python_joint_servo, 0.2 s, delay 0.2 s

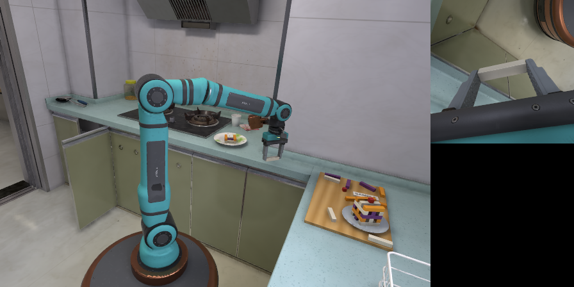R joints 43 -5 109 -1 76 -89, 450 -372 497, -1 -1 -100, -72 70 0, 71. Base. Camera -697 -561 1030, 85 36 -39, 41 -91 6
arm.servo_j([0.758, -0.084, 1.908, -0.011, 1.319, -1.554])
arm.gripper.move(0.071)
base.move(0.000, 0.000, 0.000)

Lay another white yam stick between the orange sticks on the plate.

arm.servo_j([0.489, -0.047, 1.871, -0.001, 1.321, -1.675])
arm.gripper.move(0.069)
